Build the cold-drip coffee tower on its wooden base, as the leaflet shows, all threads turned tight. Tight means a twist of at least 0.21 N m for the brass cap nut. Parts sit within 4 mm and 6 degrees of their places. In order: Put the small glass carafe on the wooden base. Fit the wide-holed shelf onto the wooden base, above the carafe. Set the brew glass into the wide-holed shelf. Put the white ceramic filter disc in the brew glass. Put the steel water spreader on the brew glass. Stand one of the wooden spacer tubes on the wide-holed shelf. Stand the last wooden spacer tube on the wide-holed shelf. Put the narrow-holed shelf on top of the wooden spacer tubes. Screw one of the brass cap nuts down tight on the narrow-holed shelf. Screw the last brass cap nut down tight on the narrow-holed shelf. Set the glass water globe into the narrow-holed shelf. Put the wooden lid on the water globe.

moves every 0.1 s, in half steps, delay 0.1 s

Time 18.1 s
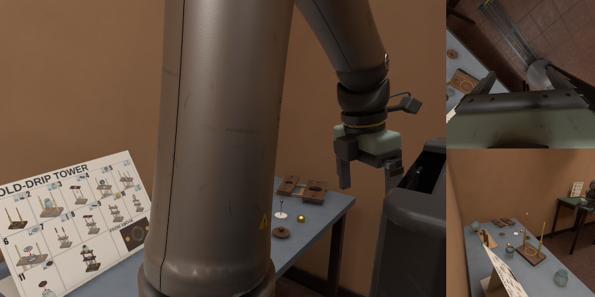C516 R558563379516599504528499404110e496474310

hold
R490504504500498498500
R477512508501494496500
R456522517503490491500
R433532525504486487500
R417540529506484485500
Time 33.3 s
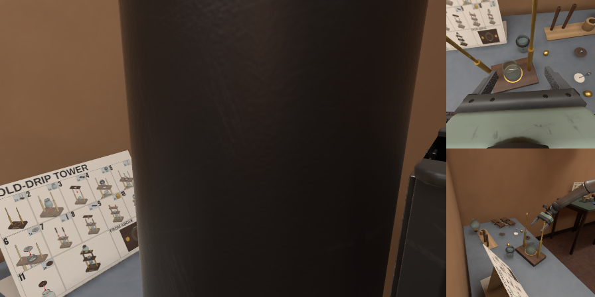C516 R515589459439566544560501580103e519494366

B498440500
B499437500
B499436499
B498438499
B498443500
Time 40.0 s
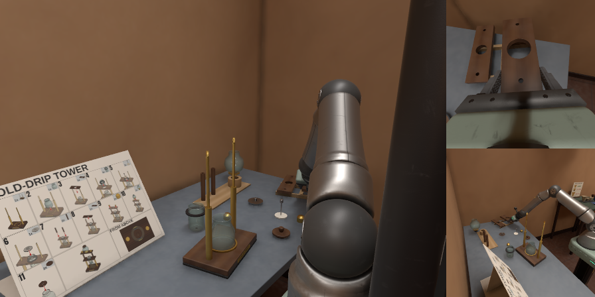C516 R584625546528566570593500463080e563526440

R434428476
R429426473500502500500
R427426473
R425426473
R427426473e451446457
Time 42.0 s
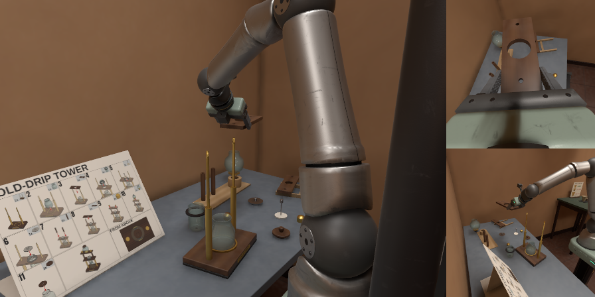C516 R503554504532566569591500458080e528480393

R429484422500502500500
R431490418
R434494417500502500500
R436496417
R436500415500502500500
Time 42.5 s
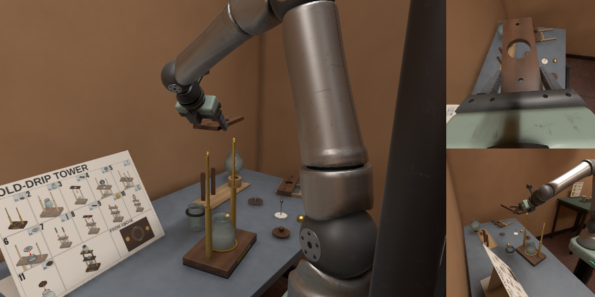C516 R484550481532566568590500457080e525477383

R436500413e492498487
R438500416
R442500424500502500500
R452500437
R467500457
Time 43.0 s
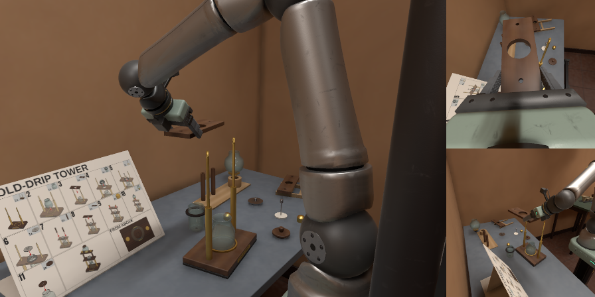C516 R468550458533566568590500455080e522477379

R482500476
R493500491
hold
hold
hold
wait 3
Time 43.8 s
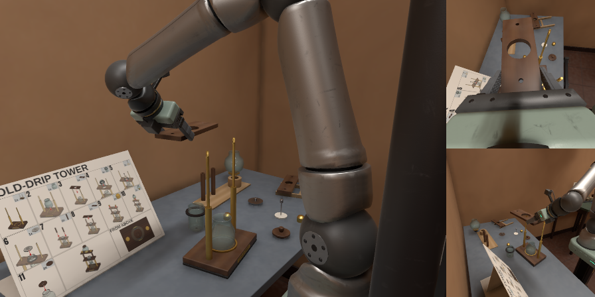C516 R464550454533566567589500455080e520477378

R517500493
R536502484
R563502474500502500500
R580504467
R580504465
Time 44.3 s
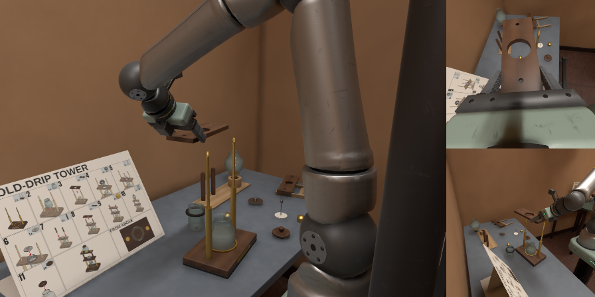C516 R475551450534566567589500455080e525475372

R566506471
R540516484
R519524493
R506526499500500498500
R502522500
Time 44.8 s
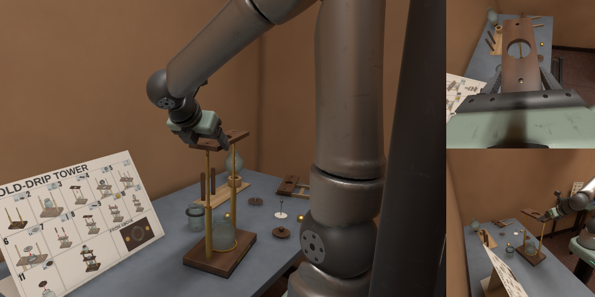C516 R487555445534566567589500455080e533473360

hold
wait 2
R500500500
hold
R498506500
R498510500
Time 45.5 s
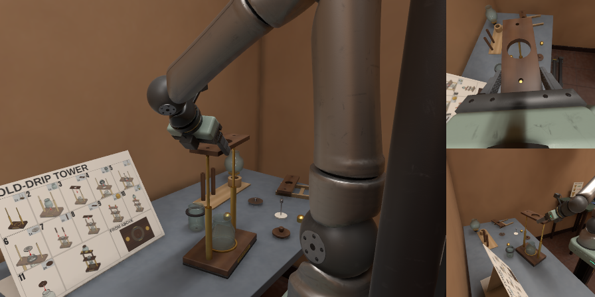C516 R487558445534566567589500455080e532474361

R498514500
R500514500
hold
hold
hold
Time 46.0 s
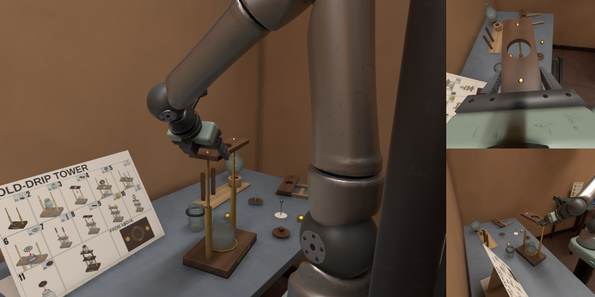C516 R487561445534566567589500455080e531474363

R500500500
R500502500
R500514500
R500528500
R500548500
R500564498
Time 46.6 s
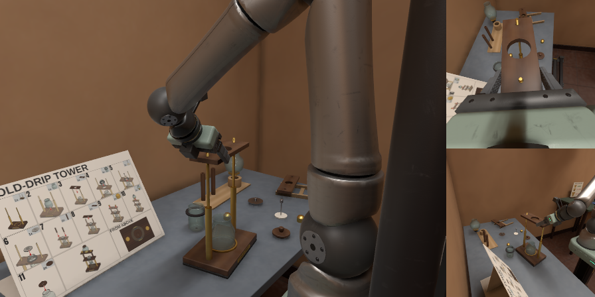C516 R487564445534566567589500455080e530474365

R500570500
R500570500
R500572500
R500570500
R500558500
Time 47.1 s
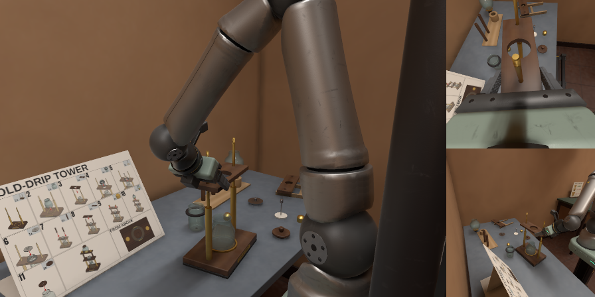C516 R487583445534566567589500455080e521477379

R500544498
R500528498e486512528
R500518500
hold
hold
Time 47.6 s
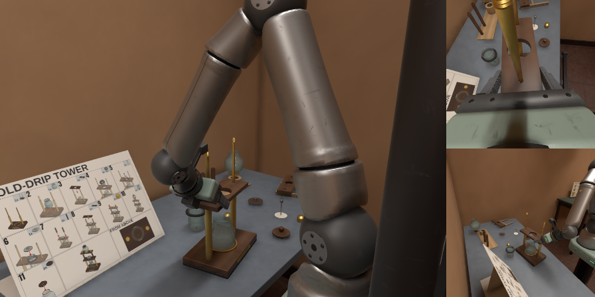C516 R487594445534566567589500455080e515481388

hold
hold
R500500500500500500518
hold
hold
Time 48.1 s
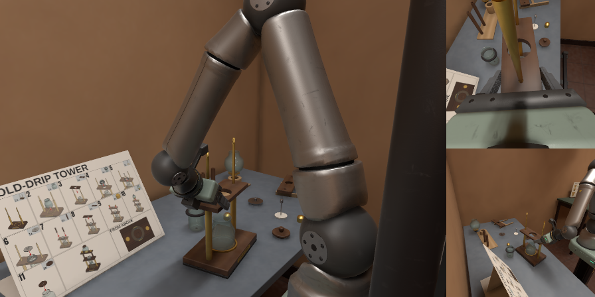C516 R487595445534566567589500455094e515481388

hold
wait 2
R494494485
R483486468
R473478454
R464474449500502500497
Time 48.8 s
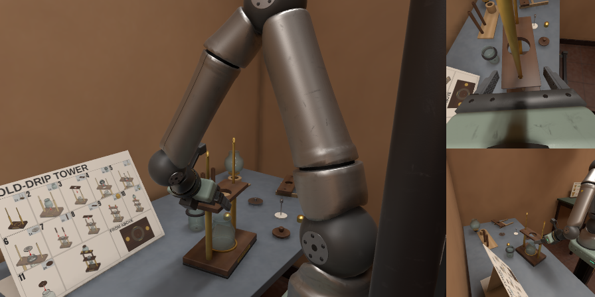C516 R485593441534566567589500455098e515480386

R455468471500506500500
R449464500500508500495
R440460528502512498500
R430456547502514498493
R431464561502516500500
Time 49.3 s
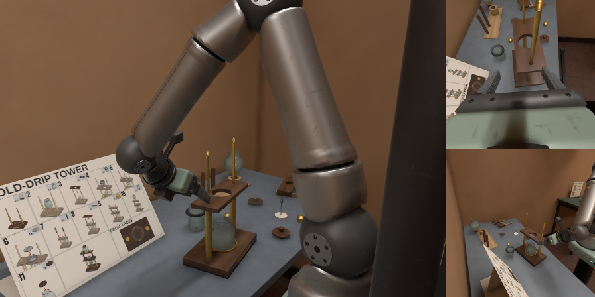C516 R472584437539565565586500449090e511481385

R442474568502516500497
R457502577504516497500
R475528587504518497500e456554570
R493550588504518499500
R509562586502516500500
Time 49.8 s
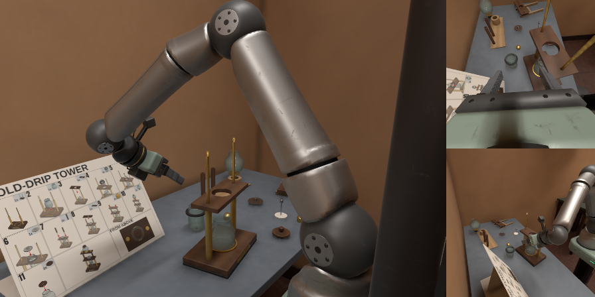C516 R458581457550563559577499436080e499492400

R518568578502512500500
R524572573502512500500
R525570569502512500500
R524566561502510500500
R519548544502506500500
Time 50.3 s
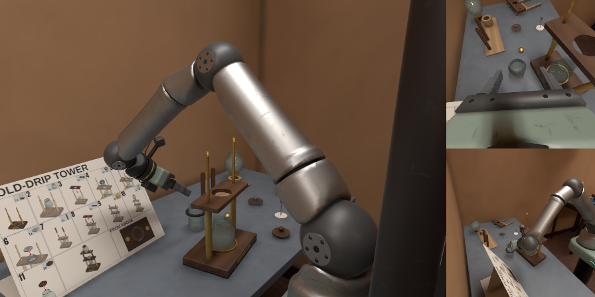C516 R462600478558562552567500425080e492508416

R512530526502504500500
R506514511
R501504504500500500500
hold
hold
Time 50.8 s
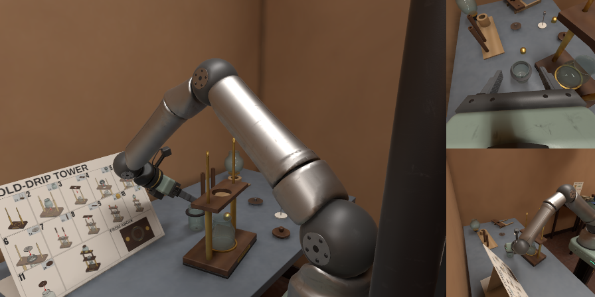C516 R465607485561561550564500423080e490514420

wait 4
R509514507
R519530515e507516519
R528546524
R533554529
R528548526
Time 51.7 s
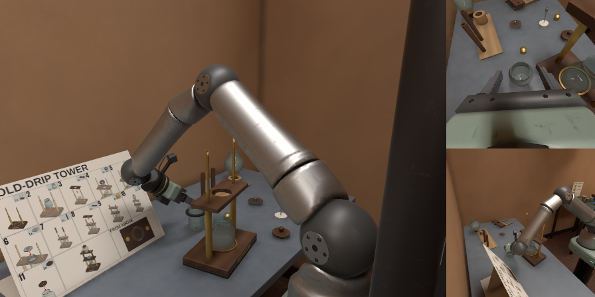C516 R470615489561562550564500423080e491517424

R521532517
R511514506
R502504502
hold
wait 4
R500500500500500500461
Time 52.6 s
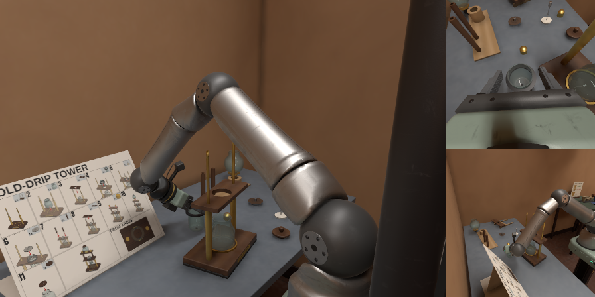C516 R474621492561561550564500423080e492521427

hold
hold
hold
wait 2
R500490500
R500472500
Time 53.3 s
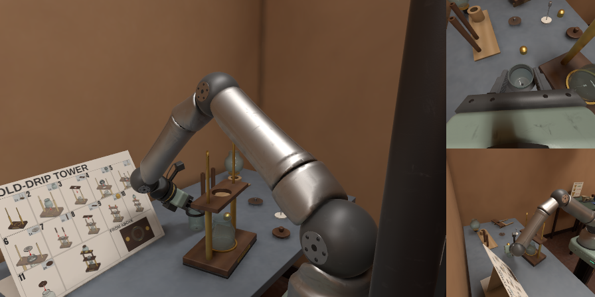C516 R474621492561562550564500423053e492521427

R499458496500498500500
R496450486500494498500
R491448465502486498500
R482450438505476495500e511440452
R477450419507470493500e509438442
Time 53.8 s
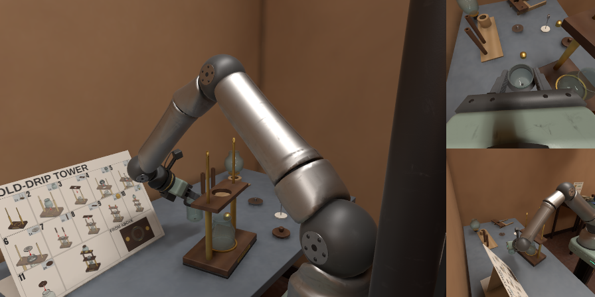C516 R472608487557560556570500429053e494512421

R474448413507466493500e508438434
R474448411509466495500e510440432
R474448409509466495500
R472448409509466495500
R472448409509466495500
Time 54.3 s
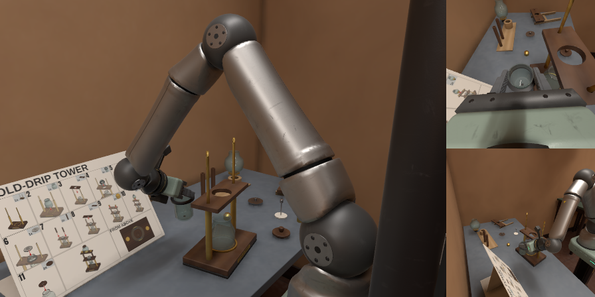C516 R465594462538552577590500456053e497495403

R472450409509466495500
R474450409508466497500
R471448407508464499500
R471448407510464498500
R469450408510466498500
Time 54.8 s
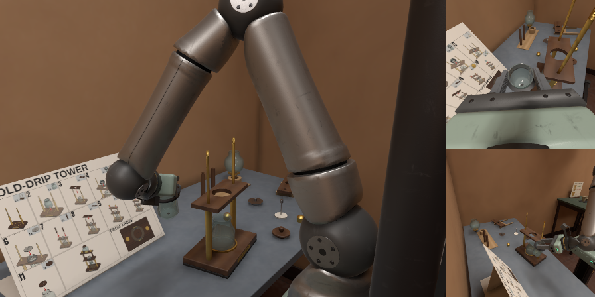C516 R457580436510544589599500489053e505483383

R469452406510466500500
R471454403508464501500
R470456401504464501500
R470462399502464500500
R468468398500464500500
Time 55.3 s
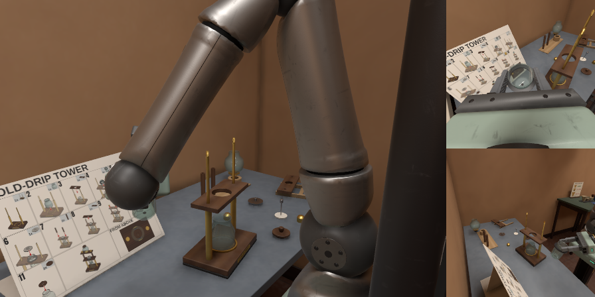C516 R449567409479537590597500523053e517476366

R468476400498464498500
R470482399493464497500
R472490399491464495500
R472494401489464494500
R473502403487466492500
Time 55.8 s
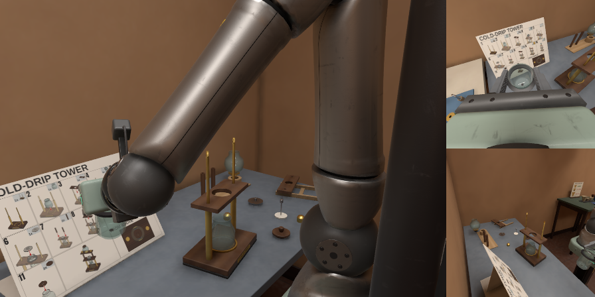C516 R441562380451542576584500555053e531474355

R475508405484468488500
R478514412486470486500
R481516420486472486500
R486516435488476488500
R491512455491484491500
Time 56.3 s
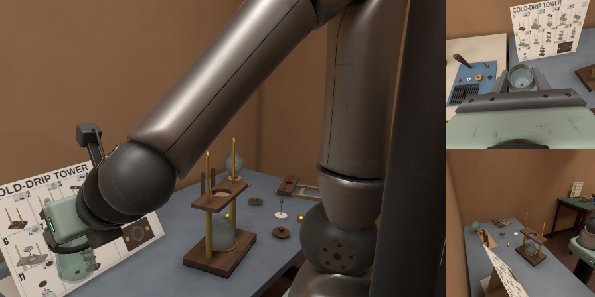C516 R435565356438558553565500576053e536473352

R494506475495492495500
hold
hold
R500500502500500500500
hold
B500499500
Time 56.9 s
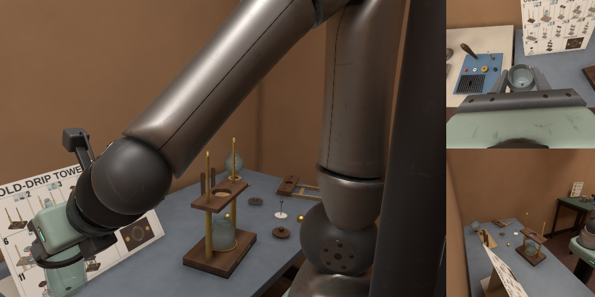C516 R434566351437562547560500580053e536473352

B500493500
B499483500
B499474500
B500466500
B499459500
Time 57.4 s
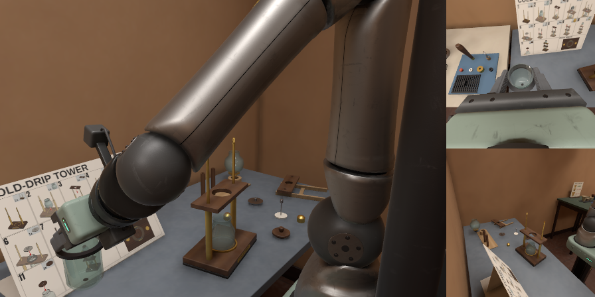C516 R440566358437562547560500580053e540473357

B498452500
B499446500
B499441499
B498437499
B498435500
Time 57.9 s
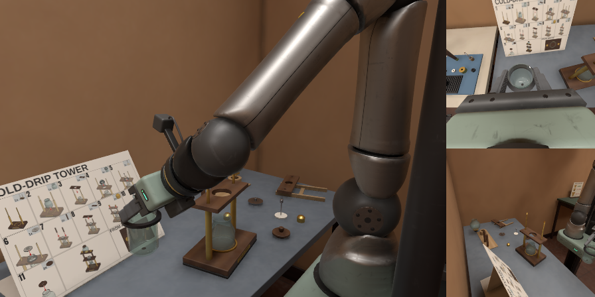C516 R459566380437562548560500580053e558473378

B499433500
B499431500
B498432500
B498434500
B499437499
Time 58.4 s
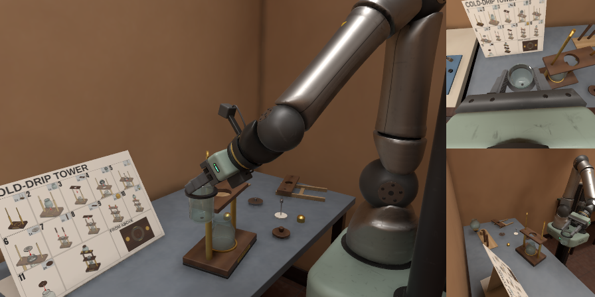C516 R483566409437562547560500580053e582473407

B499440499
B499445500
B499451500
B499457500
B499464500
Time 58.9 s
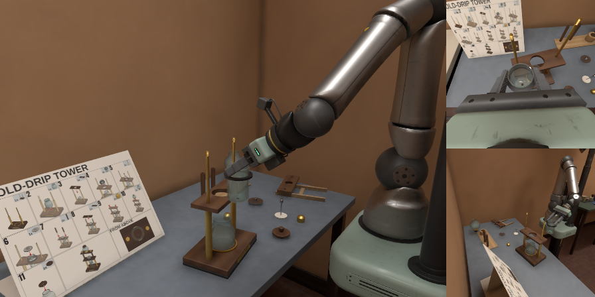C516 R503566433437562548560500580053e603473432

B499472500
B500480500
B500489500
hold
hold
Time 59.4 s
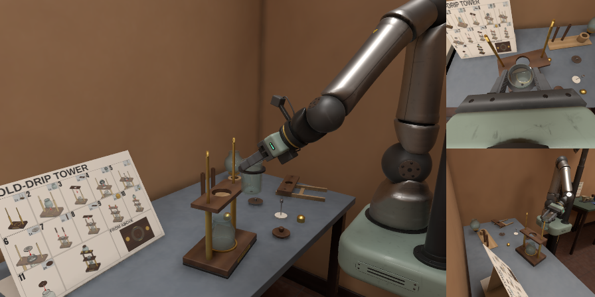C516 R511566442437562547560500580053e612473442

hold
hold
hold
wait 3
R488502512
R473502524
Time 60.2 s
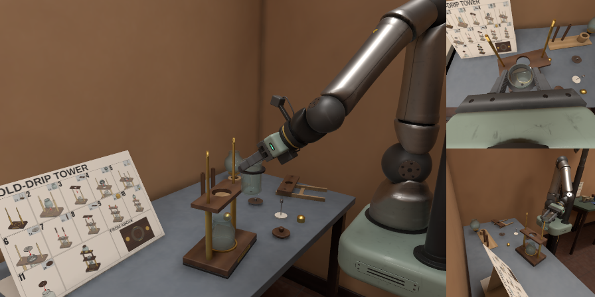C516 R510566442437562548560500580053e612473442

R454504542
R440506554
R436508559
R445508551
R463516534
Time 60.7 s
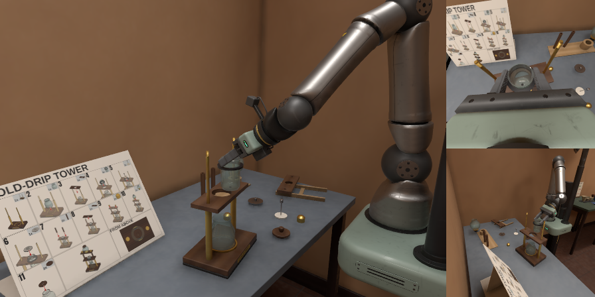C516 R496568455438562548560500580053e601474448

R479524520
R491524507
R498526500
R502536500
R502546500
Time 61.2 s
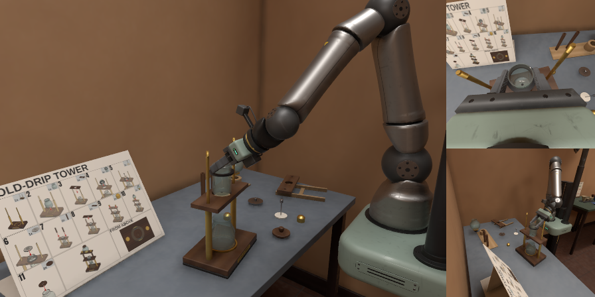C516 R492575459437561548560500580053e591476453

R500554500
R500554500
R500540500
R502524498
R502512498
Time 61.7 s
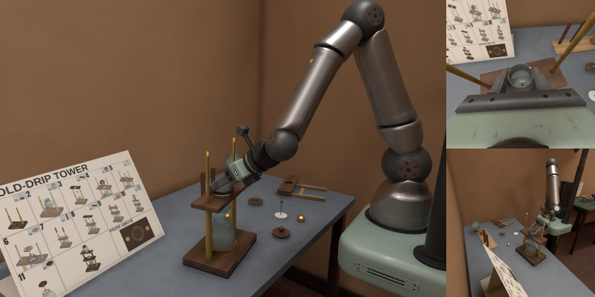C516 R492587459437562548560500580053e579480457

hold
hold
hold
R500498502500500500519
hold
R500500500
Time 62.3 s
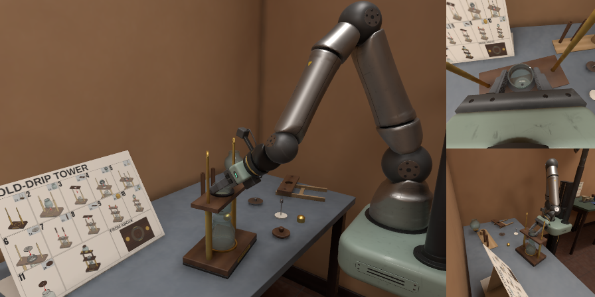C516 R492588459437562548560500580070e578481457

hold
hold
hold
R511492492
R526480482
R540468471
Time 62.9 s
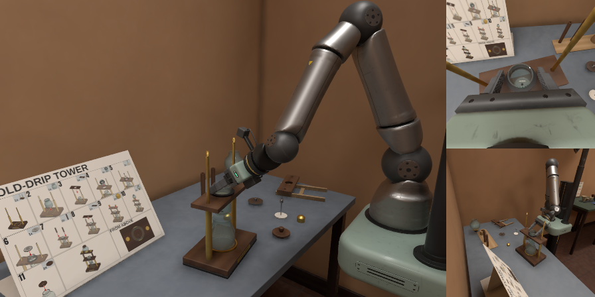C516 R493588458437562548560500580072e579480457

R550464470498502498491
R551472488495506493500
R549484513492508489478
R547500541487514484500
R552510561483518480492
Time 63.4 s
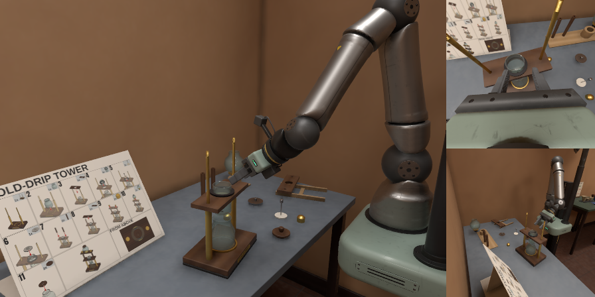C516 R505580455442566547563500578048e596475450

R553522569479518479500
R555530570477520479500
R553536571477520479500
R553540569477518479500
R555542566477518479500
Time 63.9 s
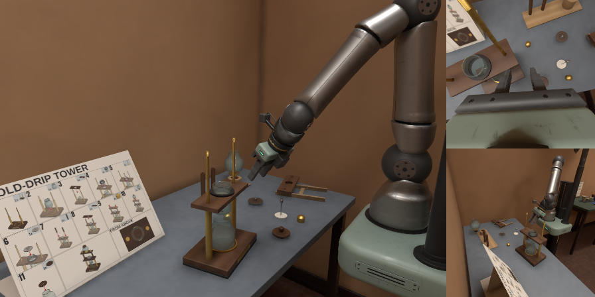C516 R520587473464584541576501565040e605474449

R557544566477520479500
R555546566475520482500
R555546566473520484500
R555544566474518486500
R553544567474518486500
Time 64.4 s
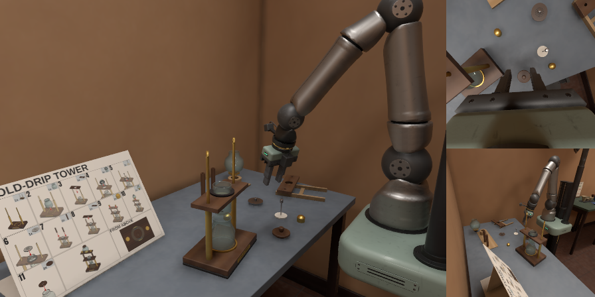C516 R535599492486596524587500549040e600475458

R550542561474518488500
R545538554476516490500
R532526539483512493500
R520516527489508494500
R510508513
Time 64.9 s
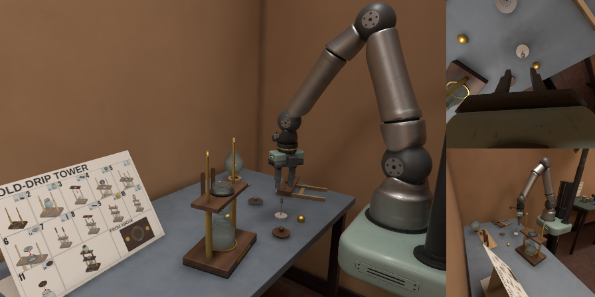C516 R547609507499600502594501535040e595479476

hold
hold
hold
hold
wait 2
R499514504
